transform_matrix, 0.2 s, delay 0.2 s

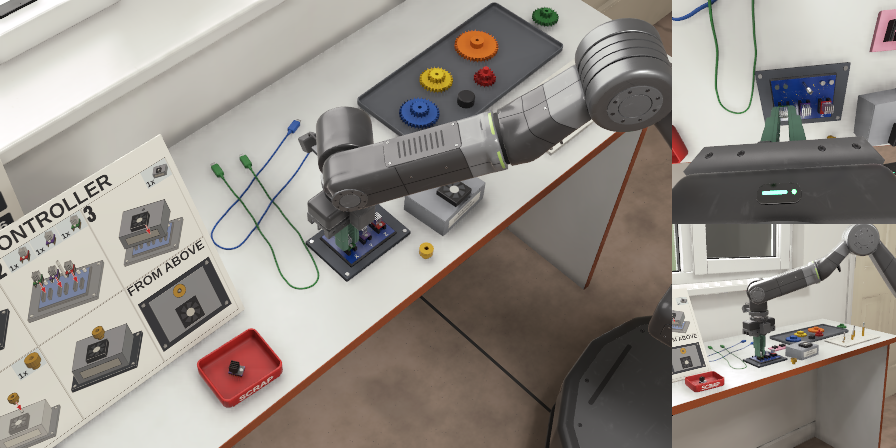R 589 365 782, 0 -3 -100, -17 -98 3, 11. Camera 64 1062 1980, 37 -47 -80, -79 -61 0
matrix: 0.985 -0.173 -0.002 0.589 -0.173 -0.984 -0.029 0.365 0.004 0.029 -1.000 0.782; gripper: 0.011

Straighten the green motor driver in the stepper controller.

matrix: 0.985 -0.173 -0.001 0.589 -0.173 -0.985 0.002 0.364 -0.001 -0.002 -1.000 0.777; gripper: 0.000
